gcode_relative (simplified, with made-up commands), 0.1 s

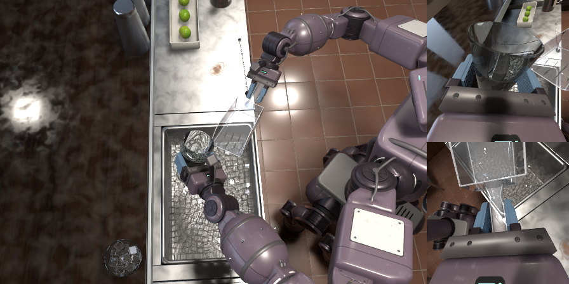R 570 168 1042, -22 75 -63, 97 26 -3, 26. L 546 477 1148, 89 -35 -29, -45 -80 -40, 79. Camera 306 654 2058, 24 -25 -94, -74 -67 -1

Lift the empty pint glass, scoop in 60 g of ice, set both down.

T1 G91 G1 X8.6 Y-2.7 Z17.8 A1.9 B-0.5 C-1.7 S0.0
T2 G91 G1 X0.0 Y0.0 Z0.0 A0.0 B0.0 C0.0 S69.4
